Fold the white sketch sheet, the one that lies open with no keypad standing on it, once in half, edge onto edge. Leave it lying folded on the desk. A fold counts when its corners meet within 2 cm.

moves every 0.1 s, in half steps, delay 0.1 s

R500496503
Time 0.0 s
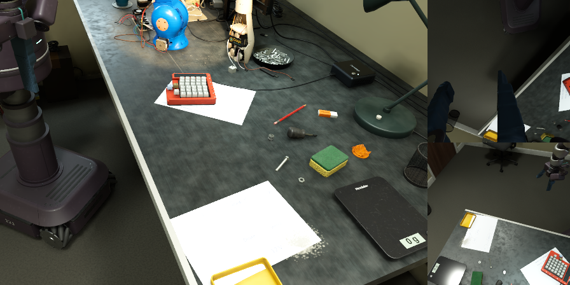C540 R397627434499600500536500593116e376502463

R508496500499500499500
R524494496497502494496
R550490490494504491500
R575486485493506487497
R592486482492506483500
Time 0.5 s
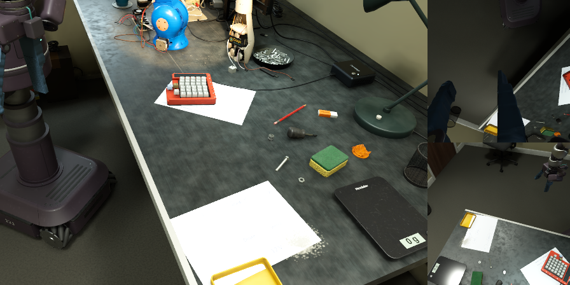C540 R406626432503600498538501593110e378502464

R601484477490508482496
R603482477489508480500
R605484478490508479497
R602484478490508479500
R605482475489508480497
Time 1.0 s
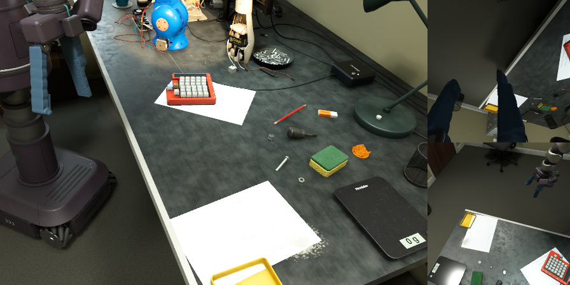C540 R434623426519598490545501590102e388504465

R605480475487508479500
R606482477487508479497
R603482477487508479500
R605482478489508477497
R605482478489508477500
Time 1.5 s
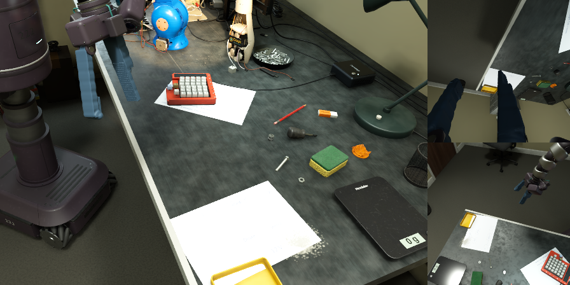C540 R463619419534592479551501586094e400510467

R603480474487508479497
R602480475489508480500
R605480478487508479497
R603482477487508479500
R603482480487508479497
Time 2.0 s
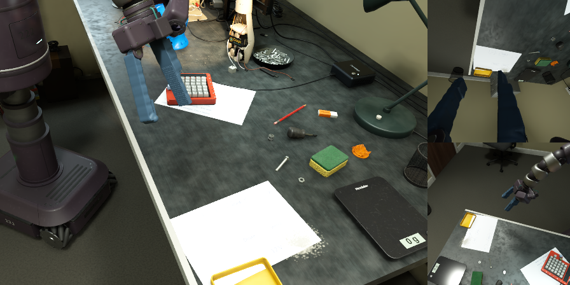C540 R495615411548582467558499581087e417521471

R601478477487508479500
R602482478489508477497
R599482478487508479500
R593482478489508480500
R575484482490506482500
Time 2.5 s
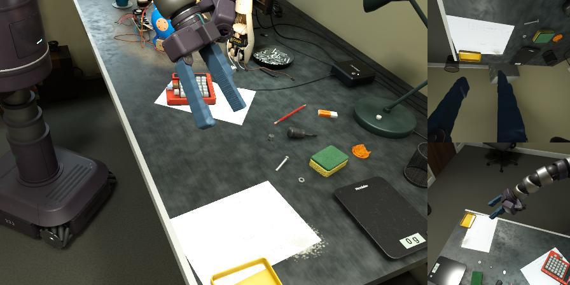C540 R523611405557570457563495577081e432539473

R554486486492504486500
R528488492493504490500
hold
R499498501
hold
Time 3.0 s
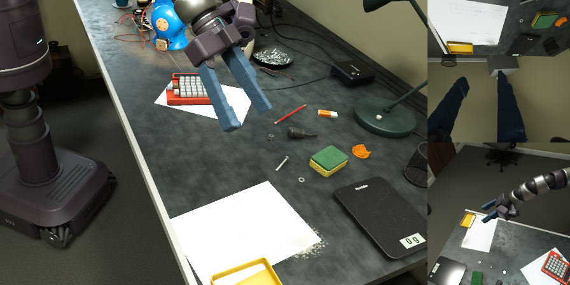C540 R531609403561564453565494576081e436547475

hold
hold
R499494501
R497492503
R497492503
hold
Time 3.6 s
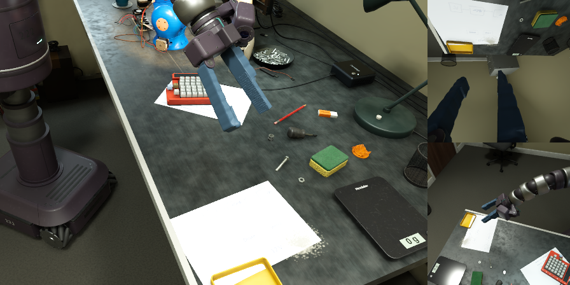C540 R531609403561564453565494576081e436546475

R499496501
hold
hold
R499500501
R499508501e499518493
R497518503e499528493
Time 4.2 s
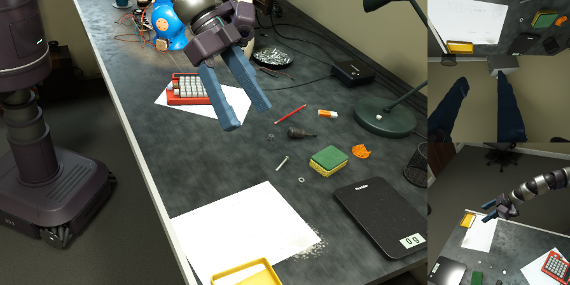C540 R531609403561564453565494576081e436546475

R497528503e503540497
R499538504e503550497
R500546503e503556497
R499552501e503560497
R499550501e503560497
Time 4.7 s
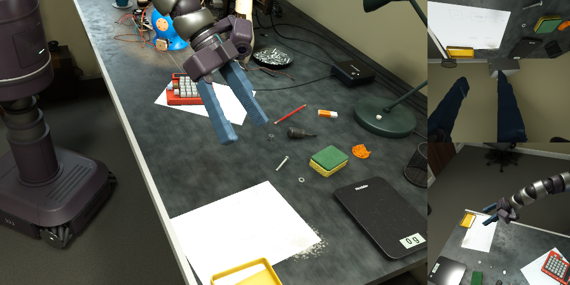C540 R531619403561564453565494576081e435556474

R499544501e501556499
R497538503e503550500
R497542503e503554500
R499542501e501554499
R500542503e501552499
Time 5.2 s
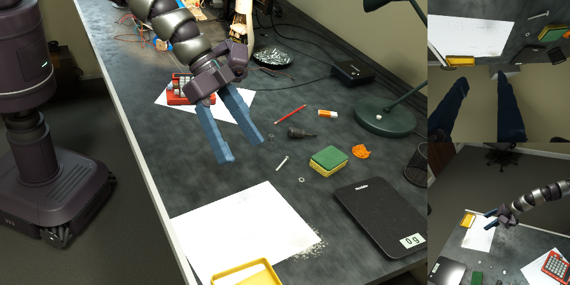C540 R530633403561564453565494576081e435569474

R499536501e503548500
R497532503e503544500
R497532503e501546499
R500540503e501552499
R499536501e501550499
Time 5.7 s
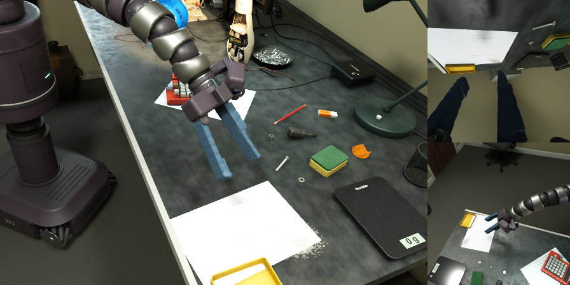C540 R530644403561564453565494576081e435580474

R499536501e501550499
R499538501e501552499
R499542501e503554500
R499540501e501552499
R499536501e501550499
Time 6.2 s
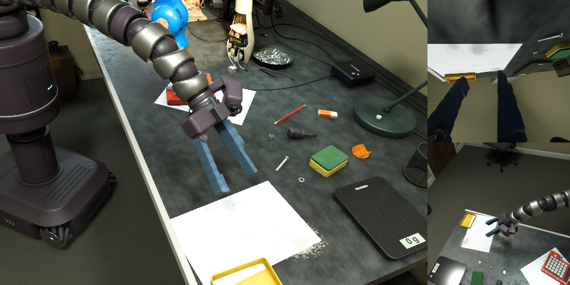C540 R531656403561564453565494576081e435593474

R499526501e503544500
R499516501e503532500
R499506501
hold
hold
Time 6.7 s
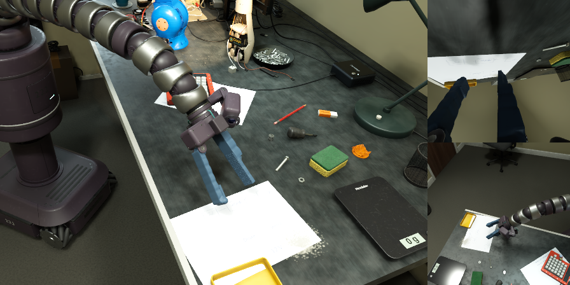C540 R530663403561564453565494576081e435600474

hold
hold
hold
R500502503
R500510503
R499522501
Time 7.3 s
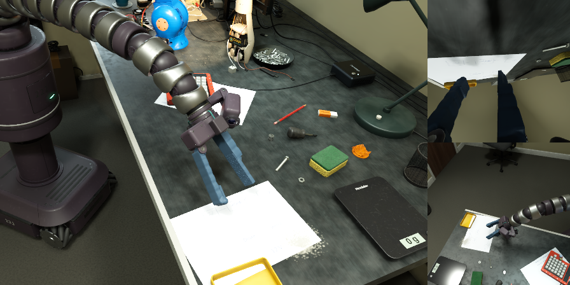C540 R531665403561564453565494576081e435601474

R499526501
R499524501
R499518501
R499512501
R499508501
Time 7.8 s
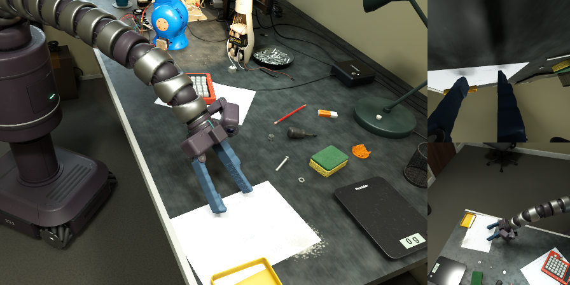C540 R531672403561564453565494576081e436606474

R499502501
R499500501
R500498503
hold
hold
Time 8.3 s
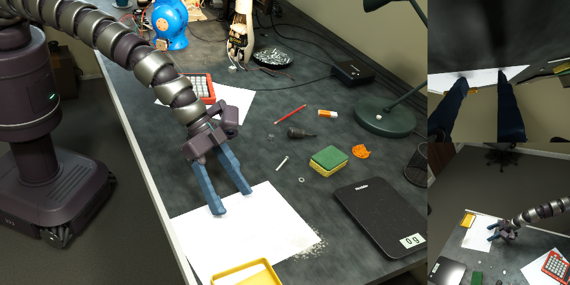C540 R531673403561564453565494576082e436607474

R499502501
R499504501
hold
R499504501
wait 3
R494504508504498501500
R489506517506496503500
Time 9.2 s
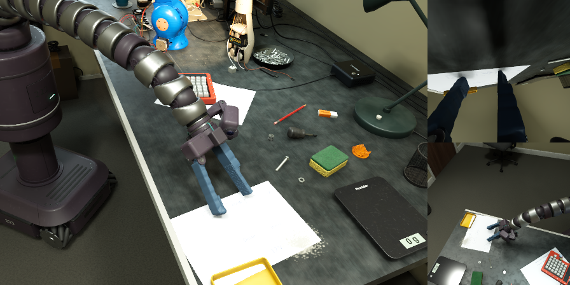C540 R531673403561564452565495576081e436607474

R480506528508494506500
R470506541513492510500
R461506552515490513500
R457508559514490514500
R454508559515488516500
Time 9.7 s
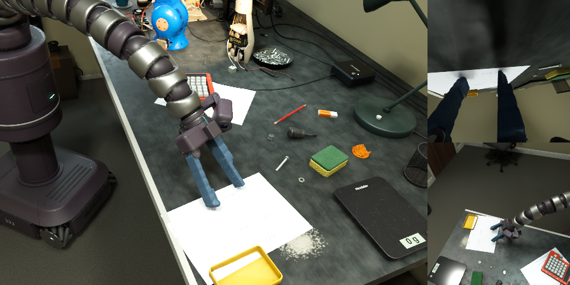C540 R525673411559570460561494579081e433596474

R451508562517486517500
R453508558515486518500
R453508560515486518500
R456508555514486517500
R463508545511486514500
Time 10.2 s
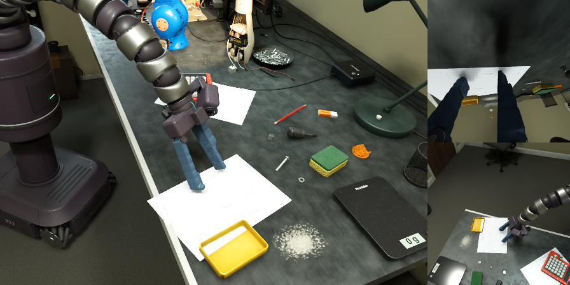C540 R513674427552582475552493585081e427583476

R471508534508490511500
R480506522506494509500
R490506513
hold
R496506504503500503500
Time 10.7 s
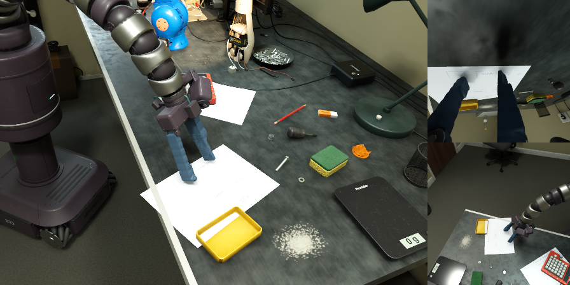C540 R507674434547586483546492588081e425579476

hold
hold
R490506510503498503500
R484506518504496504500
R473508530506492509500
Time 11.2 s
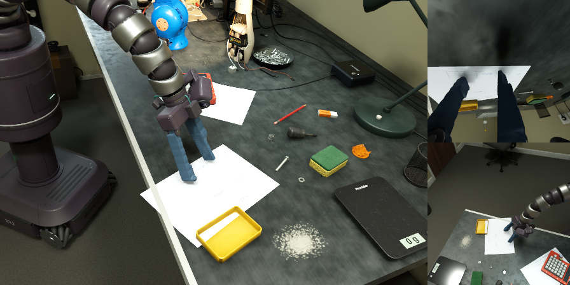C540 R506674434546587484546492588081e425579476

R462508541507488513500
R453508549510486516500
R449510553510484518500
R446510556511484520500
R444510558510482521500
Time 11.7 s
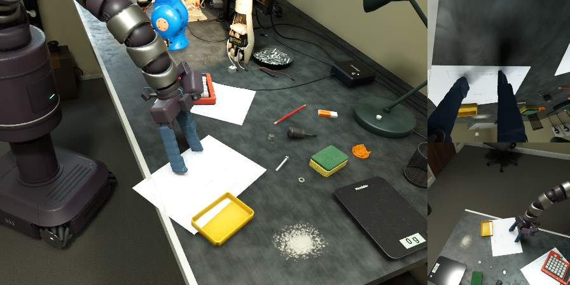C540 R495675445537593494536492593081e423572479

R444510555510482521500
R443510556510482521500
R442510555507482521500
R442510555507482521500
R443510553507484521500
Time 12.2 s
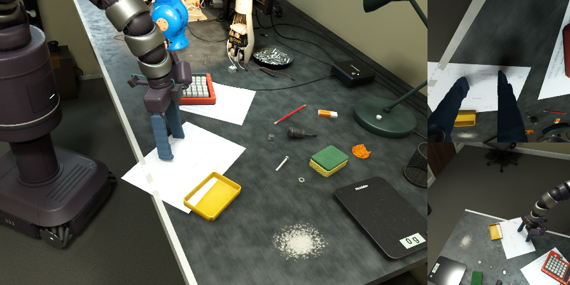C540 R481675459520598503522492597081e422567483

R447512552507484521500
R450512549506484520500
R454510542506486517500
R467510529504490513500
R477510520
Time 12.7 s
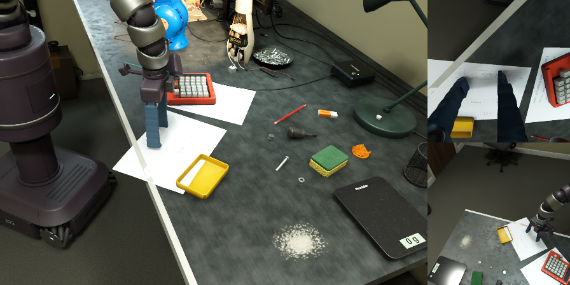C540 R469676470505600508511492599082e423565488

R486510511504498504500
R490508507
hold
hold
R494500506
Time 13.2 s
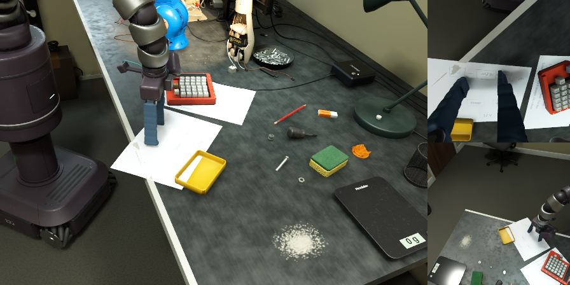C540 R467676471501600508509492599082e424565490

R496492504504502501500
R500482500503508500500
R504474496501516499503
R511478492501524499500
R518486487501532499503
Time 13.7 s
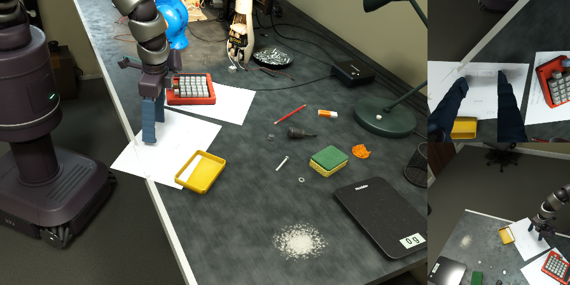C540 R468672471502600509520490597084e423563489

R520492486501536499500
R518492487501538499503
R517494489501538499500
R518494487500538497500
R518494487500536497500
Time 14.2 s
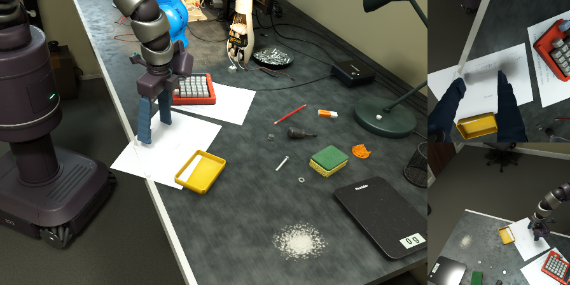C540 R474671467507599509554489584090e424565486

R518492487500536497505
R518492485500538497500
R518492485503538497503
R518494487503538497500
R518496487500536497503
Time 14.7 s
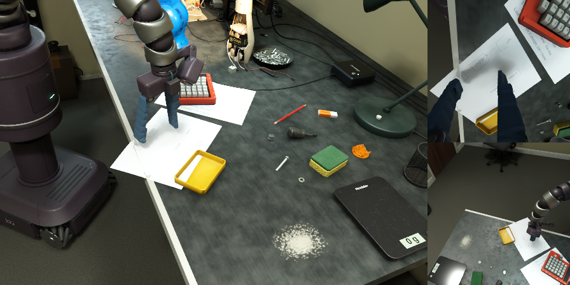C540 R479670463511599507578487562098e424566484

R518492487499536499500
R518492487500538497500
R520492486500536497500
R520490486500536497505
R518492487500538497500
